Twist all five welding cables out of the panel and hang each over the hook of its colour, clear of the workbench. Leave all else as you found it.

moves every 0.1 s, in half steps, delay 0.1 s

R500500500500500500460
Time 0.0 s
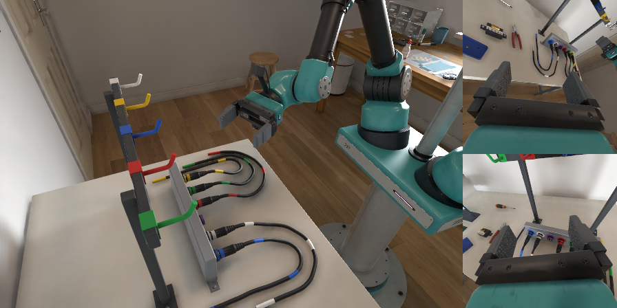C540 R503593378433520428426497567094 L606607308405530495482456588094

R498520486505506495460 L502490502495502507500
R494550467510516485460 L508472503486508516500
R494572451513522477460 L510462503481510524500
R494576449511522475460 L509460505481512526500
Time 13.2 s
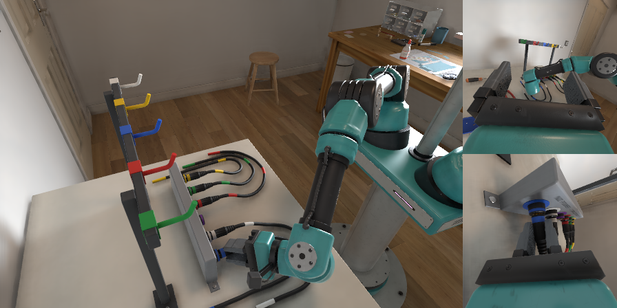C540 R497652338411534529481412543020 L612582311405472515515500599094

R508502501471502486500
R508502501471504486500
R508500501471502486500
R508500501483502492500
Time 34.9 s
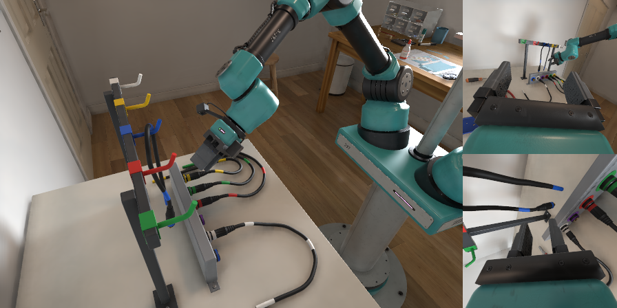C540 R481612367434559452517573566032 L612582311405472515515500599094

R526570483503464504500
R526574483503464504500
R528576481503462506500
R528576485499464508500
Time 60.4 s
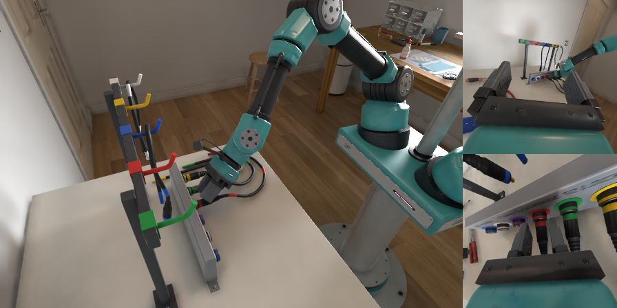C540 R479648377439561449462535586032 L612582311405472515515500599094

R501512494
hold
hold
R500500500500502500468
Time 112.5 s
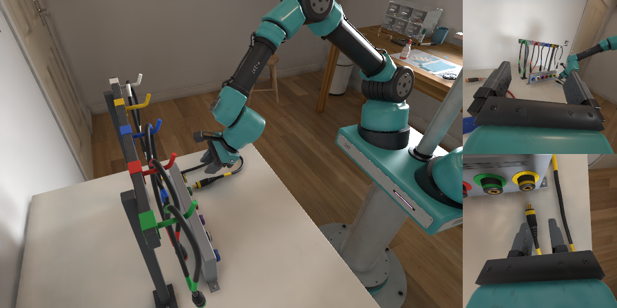C540 R482646411444583499462476589027 L612582311405472515516500599094

R545488576487510472500
R547488576485510472500
R545488574485510474500
R542488568485510476500
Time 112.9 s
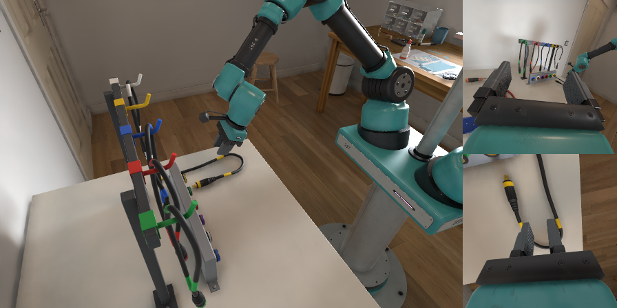C540 R492643427461592494465491593026 L612582311405472515516500599094

R527492544490508485500
hold
R502502502
hold
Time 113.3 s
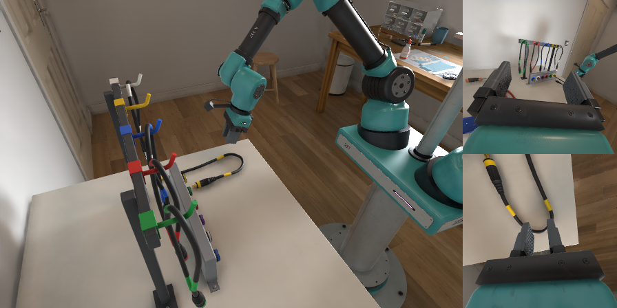C540 R497641434468594490469499595026 L612582311405472515515500599094

hold
hold
R483530504501488494500
R467558510503476488500
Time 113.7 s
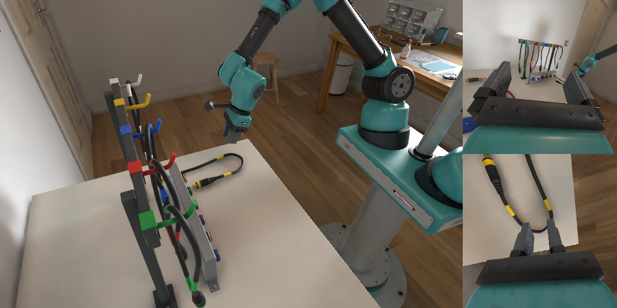C540 R496644434470595490466500594026 L613582311405472515515500599094

R460574513505472489500
R465570510503474492500
R475564505501482494500
R486552500500492498500
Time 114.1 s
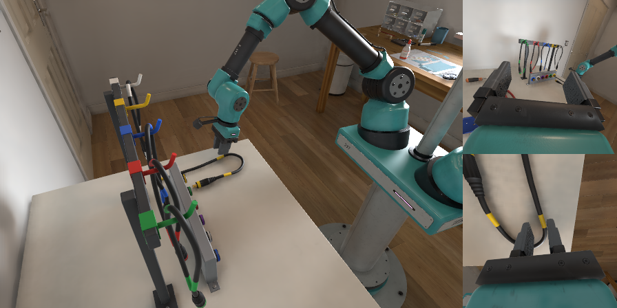C540 R489657437479597488451500587026 L612582311405472515515500599094

R494536499
R498522500
hold
R500504498
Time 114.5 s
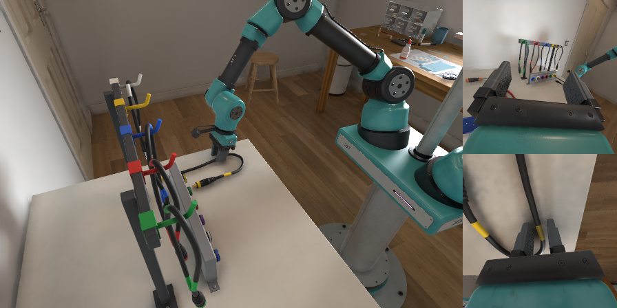C540 R487664437479597488449500586026 L612582311405472515515500599094

hold
R500500500500500500474
hold
hold
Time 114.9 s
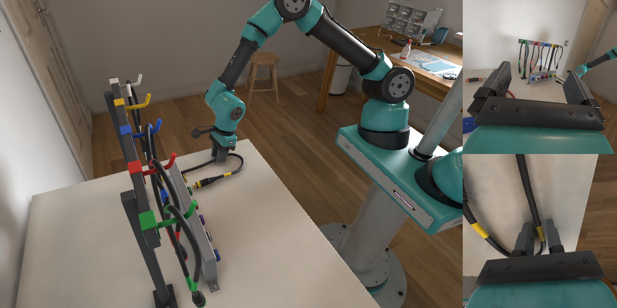C540 R487665436479597488449500586020 L612582311405472515515500599094

hold
hold
hold
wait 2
R498478496500498502500
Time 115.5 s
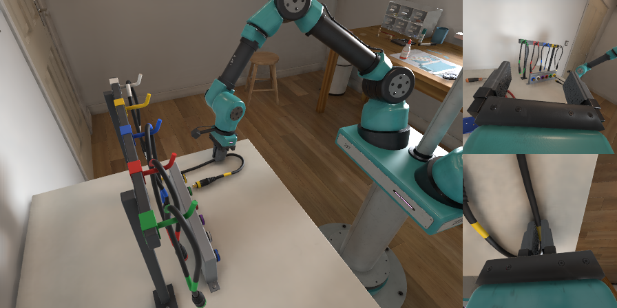C540 R487665436479597488449500586009 L612582311405472515515500599094

R495458489502494504500
R494458483501490508500
R491466479501486510500
R491458475503486512500
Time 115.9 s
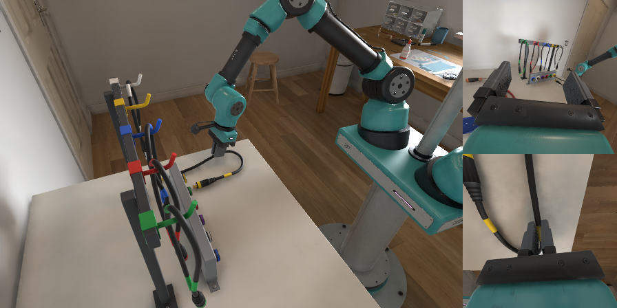C540 R487658434476596487445498584009 L612582311405472515515500599094

R489444472503484512500
R486436466502480516500
R483438456504474521500
R482440451505472523500
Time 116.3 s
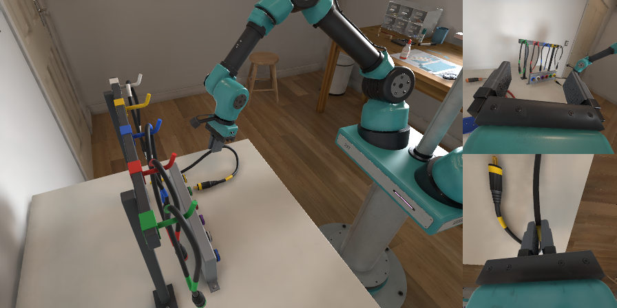C540 R484645427467593485434488574009 L612582311405472515515500599094

R482440449505472525500
R482442447505472525500
R482442449505474523500
R482440451505474523500
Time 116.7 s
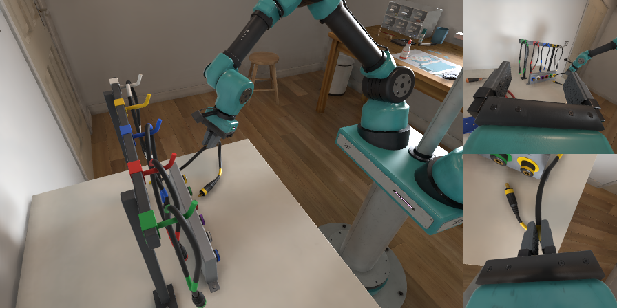C540 R481634417455587481424474560009 L612582311405472515515500599094

R482438449505474525500
R482436449505474527500
R483436454505474527500
R485432458507474527500
